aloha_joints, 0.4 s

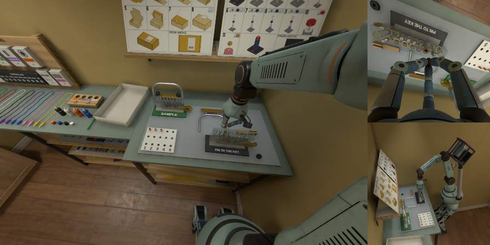R joints -8 4 112 -1 55 -70, 396 54 213, 1 1 -100, 20 98 1, 7, tips 0 -11 146, 10 5 146, -10 5 146. Torso joints 274. Base. Camera 46 217 665, 60 6 -80, 10 -100 0
[-0.132, 0.073, 1.957, -0.014, 0.959, -1.228, 0.05, 0.000, -0.011, 0.146, 0.010, 0.005, 0.146, -0.010, 0.005, 0.146, 0.274, 0.000, 0.000, 0.000]

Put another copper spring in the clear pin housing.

[-0.066, 0.086, 2.015, -0.014, 0.891, -1.293, 0.00, 0.000, -0.001, 0.140, -0.004, -0.002, 0.138, 0.004, -0.002, 0.138, 0.274, 0.000, 0.000, 0.000]
